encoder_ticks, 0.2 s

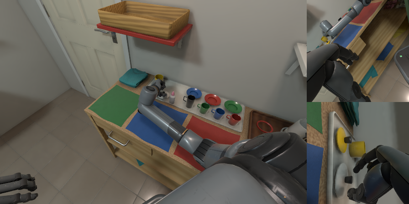R joints 15 17 -18 83 -42 -74 28, 611 -371 47, -3 -73 -69, 96 -22 19, 21, tips 17 21 123, 26 72 124, 6 44 75, -13 40 67. L joints -21 53 27 126 -82 95 117, 311 280 183, 1 0 -100, -17 99 0, 96, tips 17 13 122, 29 -106 123, 6 -107 125, -18 -107 121. Torso joints 610. Base. Head -28 48. Camera 119 -37 603, 59 -31 -74, -47 -88 0
2220,2241,1848,2997,1573,1204,2368,21,17,21,123,26,72,124,6,44,75,-13,40,67,1806,2656,2355,3476,1117,3128,3378,96,17,13,122,29,-106,123,6,-107,125,-18,-107,121,610,0,0,2048,1729,2595

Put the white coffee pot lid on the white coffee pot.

2216,2241,1844,2986,1563,1213,2384,21,17,21,123,26,72,124,6,44,76,-13,40,67,1805,2656,2355,3476,1117,3128,3378,96,17,13,122,29,-106,123,6,-107,125,-18,-107,121,610,0,0,2048,1730,2595
